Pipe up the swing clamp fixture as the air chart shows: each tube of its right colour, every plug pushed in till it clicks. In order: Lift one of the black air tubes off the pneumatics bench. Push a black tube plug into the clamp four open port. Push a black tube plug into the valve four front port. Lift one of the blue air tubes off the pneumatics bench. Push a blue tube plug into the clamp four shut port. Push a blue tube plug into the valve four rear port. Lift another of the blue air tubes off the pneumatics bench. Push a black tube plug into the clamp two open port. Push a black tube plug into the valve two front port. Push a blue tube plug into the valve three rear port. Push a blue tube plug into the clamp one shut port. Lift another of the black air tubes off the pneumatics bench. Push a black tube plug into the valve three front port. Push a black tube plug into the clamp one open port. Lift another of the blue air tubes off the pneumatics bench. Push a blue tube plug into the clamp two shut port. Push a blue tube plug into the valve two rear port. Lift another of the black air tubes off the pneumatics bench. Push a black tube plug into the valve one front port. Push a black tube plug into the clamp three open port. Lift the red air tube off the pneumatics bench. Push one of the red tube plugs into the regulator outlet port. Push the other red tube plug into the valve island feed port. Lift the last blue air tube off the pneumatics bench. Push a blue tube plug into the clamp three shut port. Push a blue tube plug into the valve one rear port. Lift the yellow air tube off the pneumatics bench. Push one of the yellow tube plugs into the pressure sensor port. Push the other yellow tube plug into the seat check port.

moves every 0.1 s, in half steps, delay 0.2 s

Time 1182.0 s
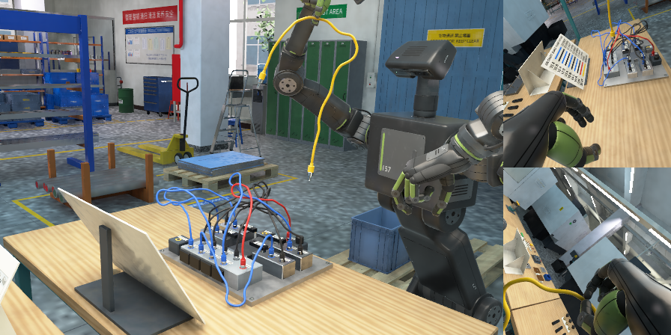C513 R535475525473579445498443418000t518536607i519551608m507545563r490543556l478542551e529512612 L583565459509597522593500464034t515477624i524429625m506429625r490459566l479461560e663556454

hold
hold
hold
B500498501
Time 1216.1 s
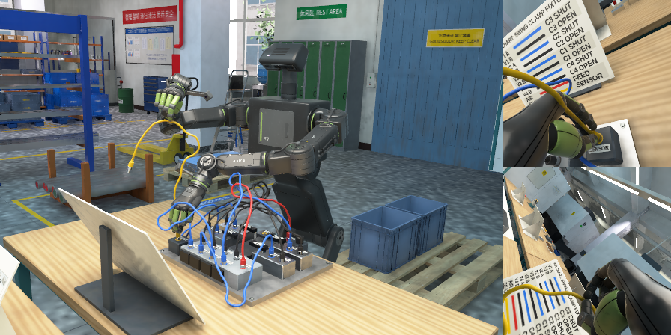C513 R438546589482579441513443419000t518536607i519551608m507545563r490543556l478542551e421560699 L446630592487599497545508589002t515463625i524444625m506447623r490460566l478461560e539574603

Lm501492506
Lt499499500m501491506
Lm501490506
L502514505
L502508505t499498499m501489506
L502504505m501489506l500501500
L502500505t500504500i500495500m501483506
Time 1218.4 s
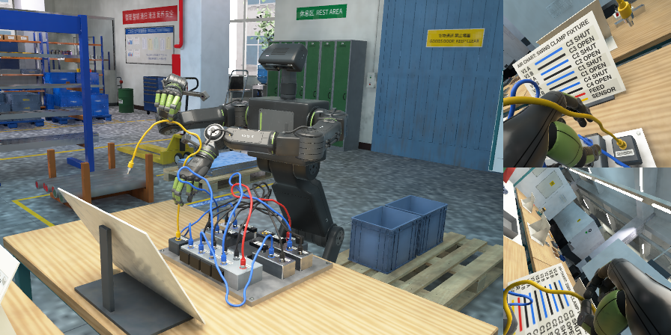C513 R438546593490579440523443421000t518536607i519551608m507545563r490543556l478542551e419561703 L452602590486599502555506584035t514479625i524428625m506428625r490460566l479461560e549560597

R506502530501472498500 L509468493507536503500
R506502534500470500500e493508519 L505466493507534505500
R506504534500468500500 L503466493506534502500
R506502534500466500500 L499464491506534502500
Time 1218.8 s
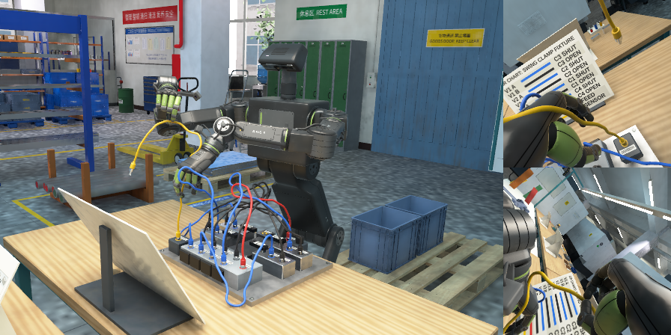C513 R440547598502579439536443426000t518536607i519551608m507545563r490543556l478542551e417563708 L453597589486599509573504569035t514479625i524428625m506428625r490460566l479461560e556559594

R510504534500466500500 L495466492507534503500
R511504532500468500500 L491470490508534501500
R511504532500468500500 L489472489506536500500
R509504531500466500500 L487472490504536500500
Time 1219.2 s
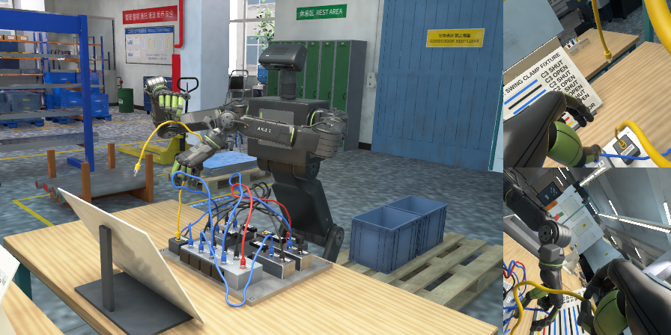C513 R442549606518579442555443439000t518536607i519551608m507545563r490543556l478542551e417567709 L452589587488598519589502545035t514479625i524428625m506428625r490460566l479461560e555558595

R511502532500466500500 L484472492504534500500
R515502534500466500500 L482472491506534500500
R515504534500468500500 L482474491507536498500
R516506532500468500500 L483476493505534498500
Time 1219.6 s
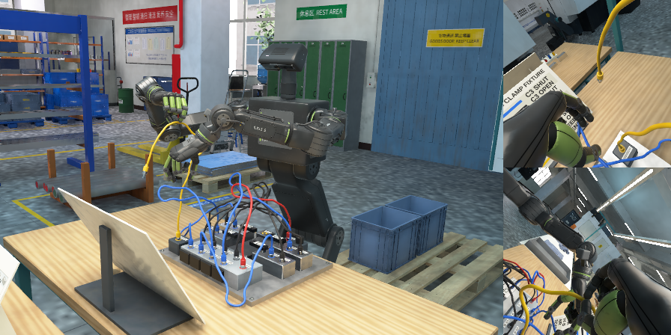C513 R444550612530579447567442453000t518536607i519551608m507545563r490543556l478542551e418569707 L449584585493597525597501523035t514479625i524428625m506428625r490460566l479461560e545556598

R514504529502470501500 L492484499503522499500
R513502527502472501500
R515500523500476500500 L506496500
R516502519500480500500e504494491
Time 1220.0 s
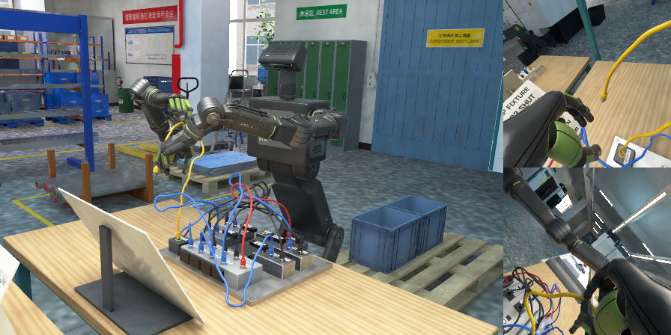C513 R447551619542579455576443470000t518536607i519551608m507545563r490543556l478542551e419569704 L445580584500596530600499502035t514479625i524428625m506428625r490460566l479461560e534551604

R512502518502482501500
R509500516502486501500
R508500512502490501500
R505500508500492500500
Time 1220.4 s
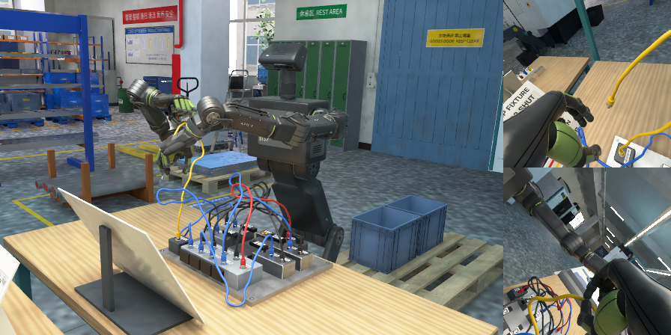C513 R449552623548579462580443482000t518536607i519551608m507545563r490543556l478542551e420569703 L446580584500596529600500503035t514479625i524428625m506428625r490460566l479461560e534551604

R505500504
hold
hold
hold
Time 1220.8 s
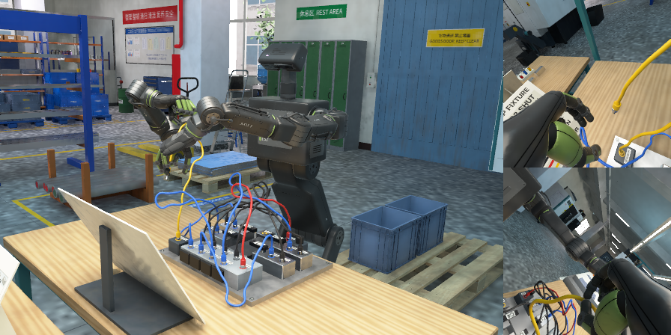C513 R450553624550579464580442485000t518536607i519551608m507545563r490543556l478542551e420569702 L446580584500596529600500503035t514479625i524428625m506428625r490460566l479461560e534551604

hold
hold
hold
hold
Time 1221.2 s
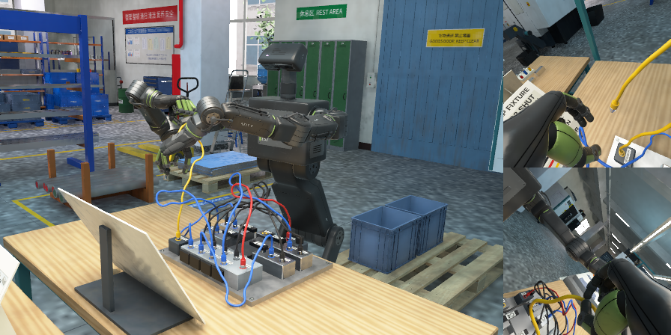C513 R450553624550579464580442485000t518536607i519551608m507545563r490543556l478542551e420569702 L446580584500596529600500503035t514479625i524428625m506428625r490460566l479461560e534551604

hold
hold
hold
L486494520490510503500
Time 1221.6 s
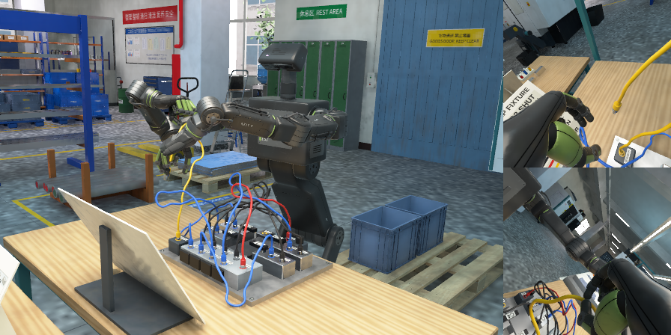C513 R450553624550579464580442485000t518536607i519551608m507545563r490543556l478542551e420569702 L446580583500596529600500503035t514479625i524428625m506428625r490460566l479461560e534551604

L470490538480518503500
L462490548475522503500
L464492548475524503500
L478498551476524506500
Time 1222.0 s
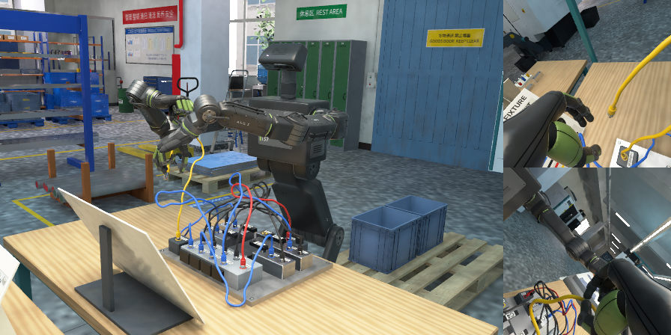C513 R450553624550579464580442485000t518536607i519551608m507545563r490543556l478542551e420569702 L440579589500598518600501492035t514479625i524428625m506428625r490460566l479461560e530550607

L493506551478522507500e513508490
L504516538488514504500
R506496500 L508518524t501497499m500501499
L511514511t501498500i500502500m500502500
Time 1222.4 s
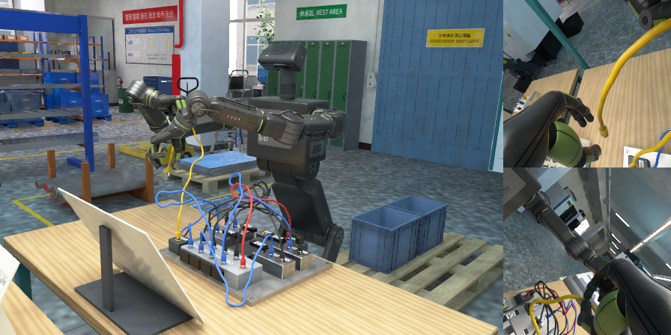C513 R450553625550579464580442485000t518536607i519551608m507545563r490543556l478542551e420569702 L436580598499600503597502477035t514479625i524428625m506428625r490460566l479461560e531551606

L514504503
L515498499
L513496499
L511498500
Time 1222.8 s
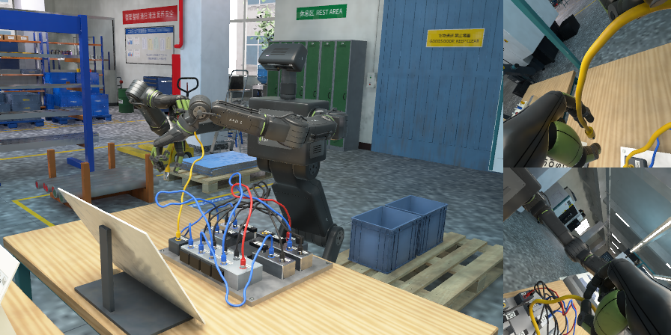C513 R450553624550579464580442485000t518536607i519551608m507545563r490543556l478542551e420569702 L438583600499600503597502476032t515477625i524430625m506430625r490460566l479461560e534553604

L508498501
L506498500
hold
hold
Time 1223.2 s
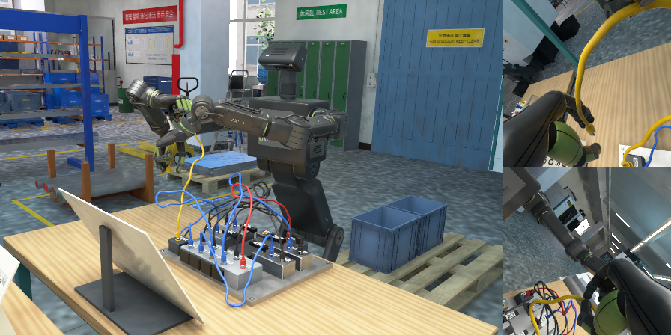C513 R450553625550579464580442485000t518536607i519551608m507545563r490543556l478542551e420569702 L440582599499600503597502477032t515477625i524430625m506430625r490460566l479461560e535553603

hold
hold
hold
hold
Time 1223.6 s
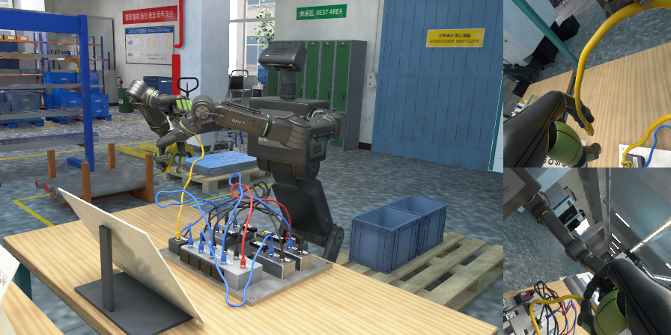C513 R450553625550579464580442485000t518536607i519551608m507545563r490543556l478542551e420569702 L440582599499600503597502476032t515477625i524430625m506430625r490460566l479461560e535553603

L501498503497500501500t500494500i500504500m500505500
L499498504495500502500
L498500506495500502500t500494500i500504500m500506500
L499500504496500500500t500495500i500504500m500506500
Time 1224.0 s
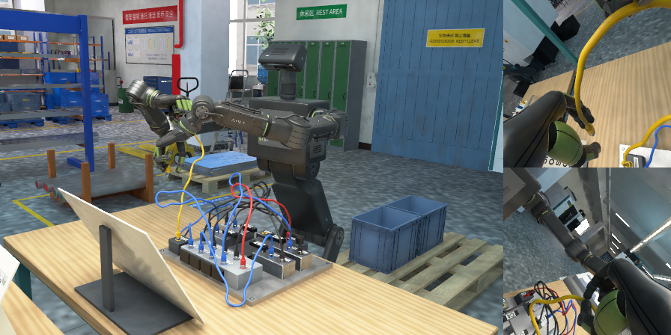C513 R450553625550579464580442485000t518536607i519551608m507545563r490543556l478542551e420569702 L439583599498600501597502476024t515472625i524433625m506434626r490460566l479461560e535553603

L499500502t500495500i500504500m500506500
L499498502t500495500i500504500m500506500
L499500502t499495500i500505500m500505500
L499500502i500505500
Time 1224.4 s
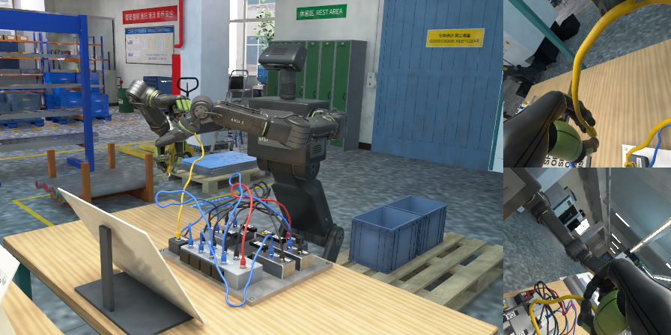C513 R450553625550579464580442485000t518536607i519551608m507545563r490543556l478542551e420569702 L438583599498600500597502476012t516466625i524438625m506441626r490460566l479461560e534553604

Lt500498499i500501500
Lt501492497i499502499m500504498r500500499l500499499
Lt502486495i499504498m499506497r500500497l500500497
Lt502483494i499507497m499508496l501500497
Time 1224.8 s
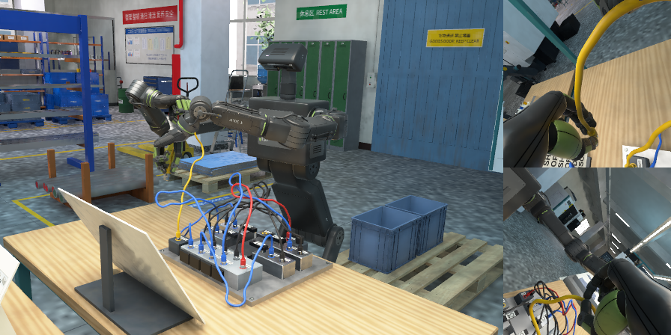C513 R450553625550579464580442485000t518536607i519551608m507545563r490543556l478542551e420569702 L437583600498600500597502476009t515465625i524440626m506443626r490460566l479461559e534553604

Li498509497r500500497l501500497
Li498510497r500500497l501499497
Li498511496m500503498r500500497
Lt501486495r500500497l500500498
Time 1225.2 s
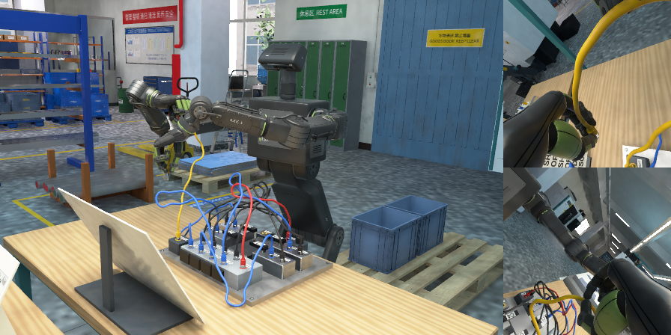C513 R450553625550579464580442485000t518536607i519551608m507545563r490543556l478542551e420569702 L438583600498600500597502476004t516462624i524438626m506447624r490460562l479461556e534553604

Lt501489496i498509497m500502499
Lt500496499i499503500m500501500r500500501l500500501
Lt500501500i500498500m500499500
Lt500503500i500497500m500497500
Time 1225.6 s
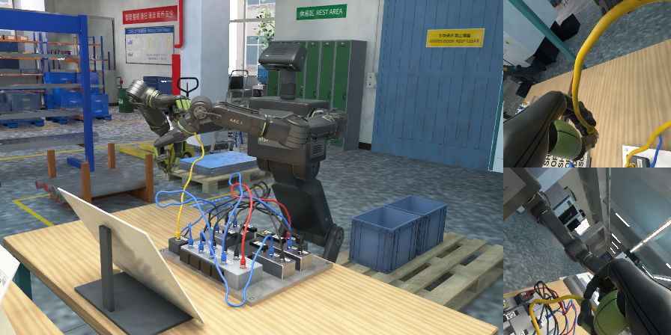C513 R450553625550579464580442485000t518536607i519551608m507545563r490543556l478542551e420569702 L438583600498600500597502476005t515462624i524438626m506447624r490460560l479461554e534553604

Lt500504500i500496500m500495500
hold
Lt500503500i500501500m500495501r500500502l500500501
Lt500503501m500495501l500500502
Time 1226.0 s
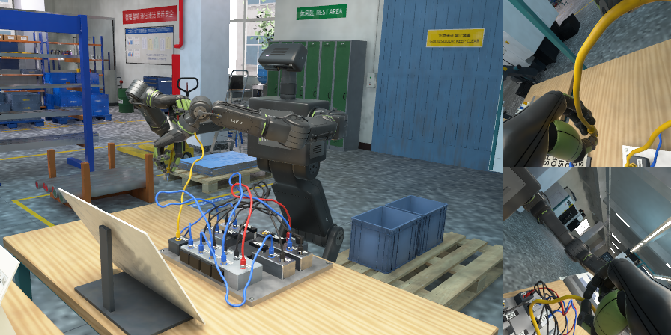C513 R450553625550579464580442485000t518536607i519551608m507545563r490543556l478542551e420569702 L438583600498600500597502476013t515466624i524434626m506442624r490460561l479460555e534553604

Lt500503501m501495501r500500502l500501502
L503498503t500503500r500500502l500501502
L502498505i499500500r500500502l500500502
L503498508
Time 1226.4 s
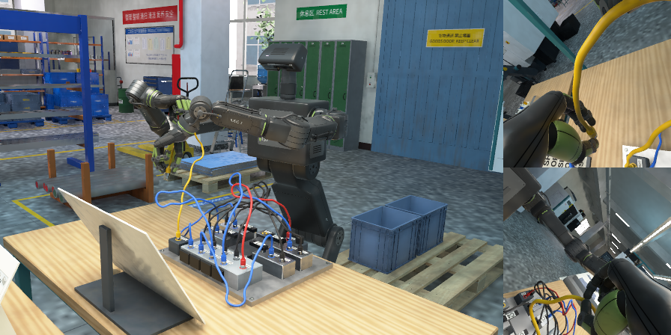C513 R450553625550579464580442485000t518536607i519551608m507545563r490543556l478542551e420569702 L438583600498600500597502476018t515469625i524436626m506437625r491460564l479461557e534553604

L503498508r500500502l500500502
hold
hold
Lt500496501i500506500m500505500
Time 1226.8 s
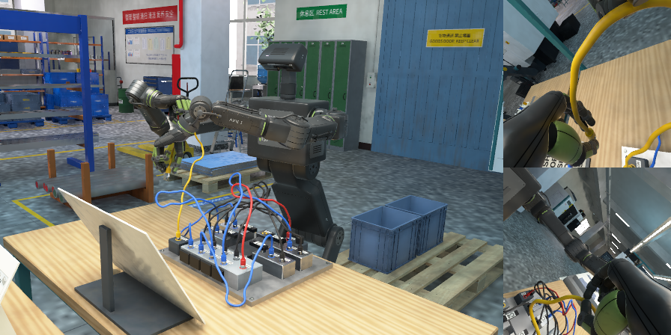C513 R450553625550579464580442485000t518536607i519551608m507545563r490543556l478542551e420569702 L437583601498600500597502476019t515470624i523436626m507436625r491460566l478461560e534553604

hold
Lt500495500i500506500m500505500
Lt500497499i500502499m500501499
Lt501492497i500504498m500504498r500499499l501500499
Lt501488496i499505498m499506497r500500497l501500497
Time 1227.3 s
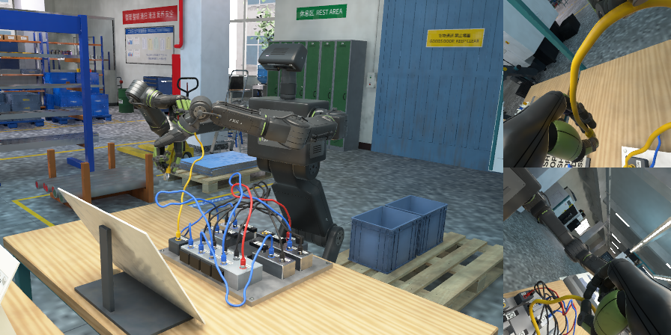C513 R450553625550579464580442485000t518536607i519551608m507545563r490543556l478542551e420569702 L437583601498600500597502476010t515467625i523442626m507441626r491460566l478461560e534553604

Lt501488496i499506498
Lr500500497l501500497
Lm500506498r500500497l501500497
Lt500490497
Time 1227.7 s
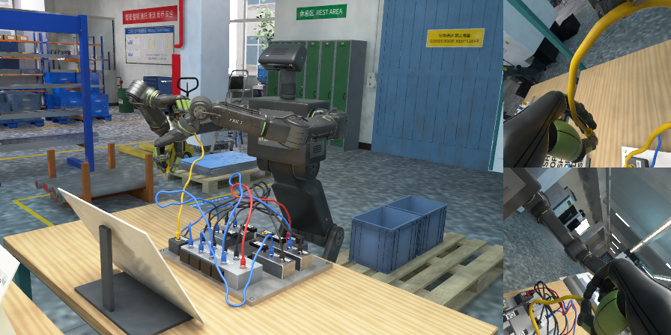C513 R450553625550579464580442485000t518536607i519551608m507545563r490543556l478542551e420569702 L437583601498600500597502476007t516464624i524444625m506441625r491460563l479461557e534553604

Lr499500497l500500498
Lr499500497l500500498
hold
Lm500506497r500499498l500499498
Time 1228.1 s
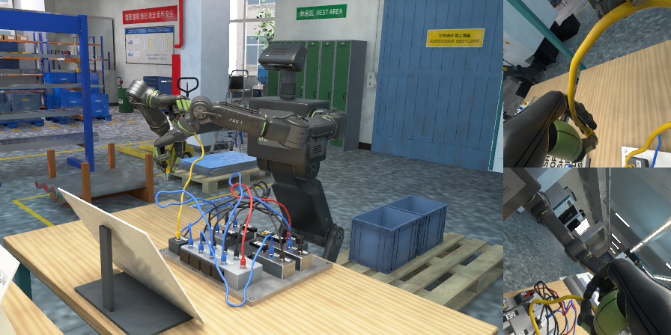C513 R450553625550579464580442485000t518536607i519551608m507545563r490543556l478542551e420569702 L437583601498600500597502476007t516464624i524444625m506441625r490460559l479461554e534553604

hold
hold
Rt500505498i501496497m500500501r500500501 Lt499490497r500499499l500499499
Rt499494504i498510503m500499505r500499502l501498502
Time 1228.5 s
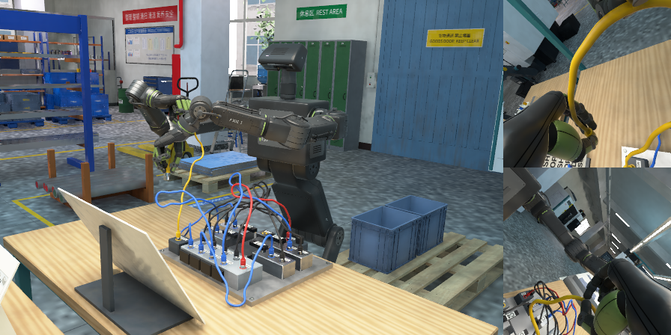C513 R450553625550579464580442485000t518536607i519551608m507545563r490543556l478542551e420569702 L437583601498600500597502476007t516464624i524444625m506442625r490460558l479460552e534553604

Rt497480507i496526506m500498508r500499505l501498505
Rt497476506i496531506m499500506r500498505l501498507 Lt499489496r500499499l500499499
Rt497483502i497521502m499500506l500499506 Lm500507497
Rt499491500m500500505r500500502 Lt500488496r499499499
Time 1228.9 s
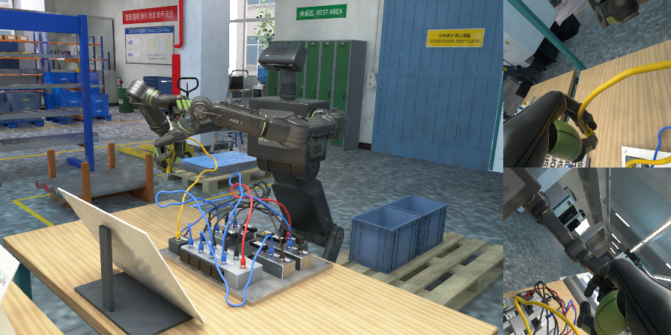C513 R450553625550579464580442485017t516524613i517568614m507543569r490542560l479539554e420569702 L437583601498600500597502476007t515464624i524444625m506442625r490459557l478459551e534553604

R501488503t500493507i499509510r500500502 Lr499499499
R497472507t501491511i500507511r500500502 Lt500487496
R490454515t503494509r500500502 Li499505498r500499500
R480444524500502500500t502497504i501500502r500500502
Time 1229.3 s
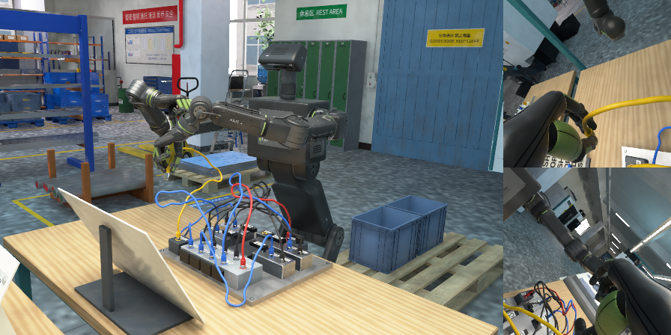C513 R450551625550579464580442485042t515509618i514588621m506543574r490541563l479539559e420567702 L437583601498600500597502476007t515464624i524444625m507442625r490458556l478458551e534553604

R472448532503508503500t499499501 L513492501
R468462537506516507500r500499501 L527482497502498501500
R465476540508522507500r500499501 L545476500502496501500t500486495m499508497
R464486542510526508500e478486551 L560474511504494500500i498506498
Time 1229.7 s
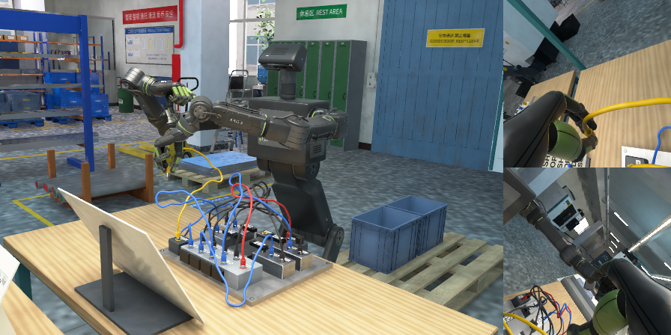C513 R444541630547580464581444481048t515504625i515590625m506543575r490541565l479539559e418561706 L439583600498600500597502476006t515464624i524444625m507442625r490457556l478458551e536553603

R466494543510526508500e479490560 L566478523506494500500t500485495
R468500543510524508500 L565486536506494500500m500508496e563500475
R467504545510524508500 L565494542507494498500
R469506546510524506500 L564494546507494498500
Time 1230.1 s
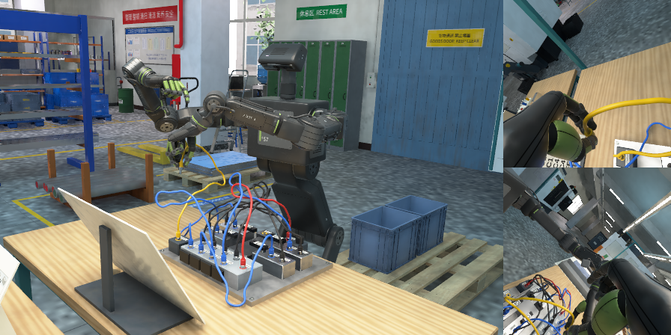C513 R435539639535585461578450462048t514503624i515590625m506543575r490540566l479539559e413559718 L451578604497600502598503481006t515464624i523444625m506442625r490457556l478458551e550553596

R469510546511524504500 L561498547507492498500
R471512547511522504500 L559504547507492498500
R474512546511522504500 L558510548506494500500
R474512546511524504500 L557516548506494500500
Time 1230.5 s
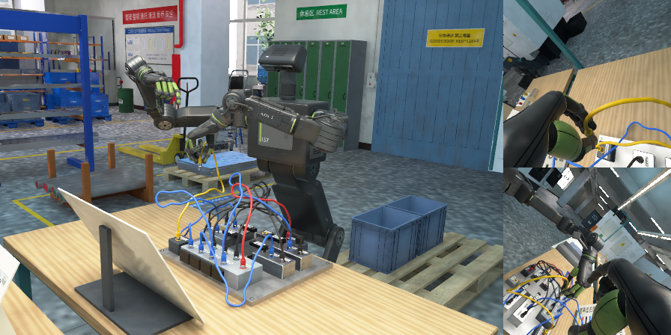C513 R427541649525589463571457445049t514503624i515590625m506543575r490540566l479539559e411560731 L464578614497600506599503487006t515464624i523444625m506442624r490457556l478458551e562554593

R474512544509522504500e500498556 L557520548507494498500
R476510540510520502500e502496550 L554524549507494498500
R482506530508514501500e502496533 L552528548506494500500
R495502513504506501500 L553530546506494500500
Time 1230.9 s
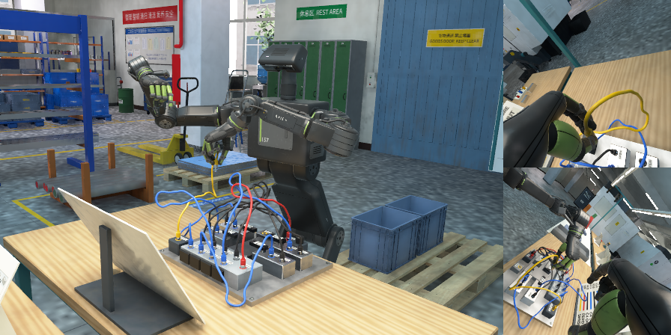C513 R421544659516593466562464430049t514503624i515590625m506543575r490540566l479539559e411559743 L476582624497599510600504492006t515464624i523444625m506442624r490457556l478458551e572557592

L555532541506494500500
R504498500 L557536535506494500500
L556542528506494500500t499486495
L555548519506494500500
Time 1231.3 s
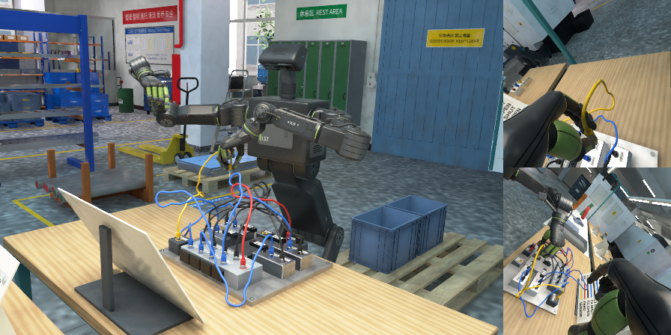C513 R419545662514594468559466427049t514503624i515590625m506543575r490540566l479539559e411559745 L487589633496599514600505497006t515464624i523444625m506442624r490457556l478458551e582561592

L554552510506494500500
L553554501504494500500t502484494i499507497m500508497
L550556494504492500500
L547558488506492500500
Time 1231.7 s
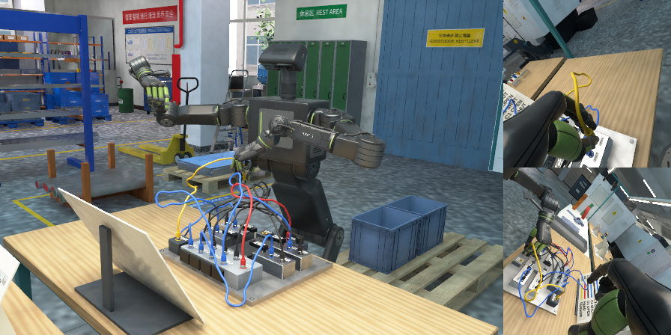C513 R419545662514594468559466427049t514503624i515590625m506543575r490540566l479539559e411559745 L500602637495598518600505503006t515464624i523444625m506442625r490457556l478458551e595567595

L541560482506494502500
L536560473504494501500t500487496i499506498m499507497
L532558463504492501500t499490497i499505499m499505498
L527556457504492501500
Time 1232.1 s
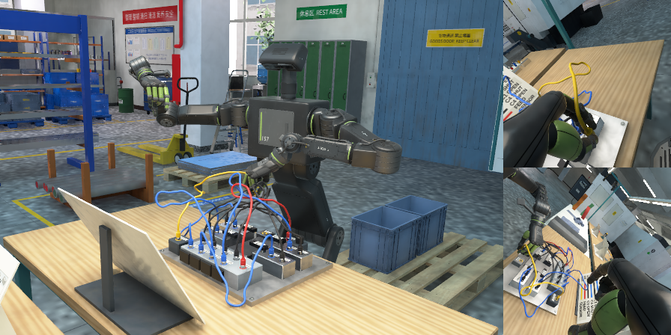C513 R419545662514594468559466427049t514503624i515590625m506543575r490540566l479539559e411559745 L509615633493597522599505509006t517463624i524443625m506442625r490457556l478458551e609571600

L523550453504494501500m500506498
L521542452504496501500i499506498
L518532458
L515522467500498500500
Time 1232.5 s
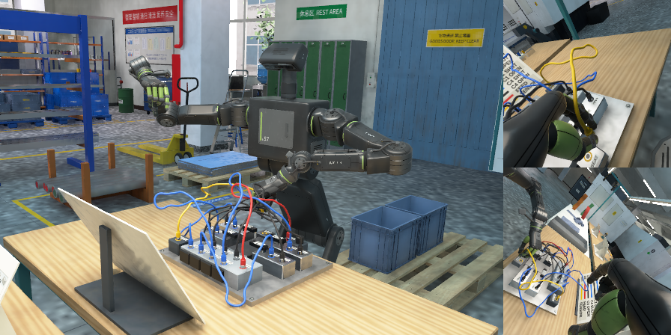C513 R419545662514594468559466427049t514503624i515590625m506543575r490540566l479539559e411559745 L513625624491597524599506513006t517463624i524443626m506442625r490457556l478458551e617571604

L508512479
hold
L502498501
hold
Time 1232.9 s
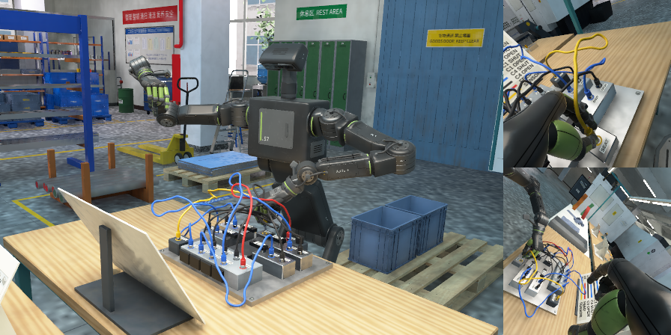C513 R419545662514594468559466427049t514503624i515590625m506543575r490540566l479539559e411559745 L515630618491596525599506514006t517463624i524444625m506442625r490457556l478458551e618571605

hold
hold
hold
L499498502
